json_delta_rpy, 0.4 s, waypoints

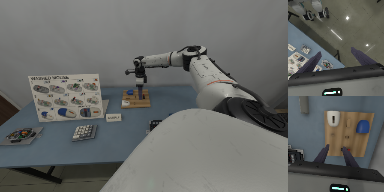R 493 -507 77, 0 1 -100, 59 -81 -1, 58. L 519 319 421, 0 0 -100, 0 100 0, 128. Base. Head -52 40. Camera 122 -68 550, 47 -61 -64, -79 -61 0

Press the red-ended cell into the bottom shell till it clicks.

{"right": {"position": {"x": 11.4, "y": -53.0, "z": -17.3}, "rotation": {"roll": -0.3, "pitch": -0.4, "yaw": 5.5}}, "left": {"position": {"x": 0.0, "y": 0.5, "z": -0.2}}, "base": {"forward": 0.3, "left": 0.1, "turn_left": 0.0}}
